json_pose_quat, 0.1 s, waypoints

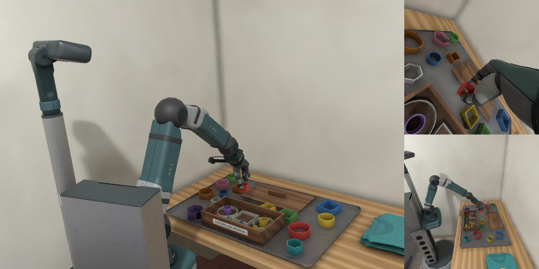R 602 -109 112, 0 -11 -99, 100 -8 1, 16, tips 15 24 125, 15 67 125, 7 44 67. Camera -779 -575 780, 87 40 -29, 39 -92 -8
{"arm": {"position": [0.602, -0.109, 0.112], "rotation": [0.039, 0.733, 0.678, -0.036], "gripper": 0.016, "thumb": [0.015, 0.024, 0.125], "index": [0.015, 0.067, 0.125], "middle": [0.007, 0.044, 0.067]}}

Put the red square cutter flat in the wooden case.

{"arm": {"position": [0.499, -0.143, 0.090], "rotation": [0.014, 0.799, 0.601, -0.018], "gripper": 0.001, "thumb": [0.016, 0.033, 0.123], "index": [0.016, 0.059, 0.124], "middle": [0.007, 0.044, 0.068]}}
